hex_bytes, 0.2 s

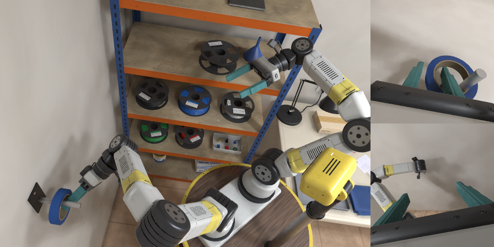R 258 698 748, -85 41 -34, -24 27 93, 110. L -288 957 389, -65 53 -55, -10 -77 -62, 42. Camera 945, 8 78 62, 99 -11 0

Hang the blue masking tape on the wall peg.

8008008008008008000008007F97EF8008008009E0
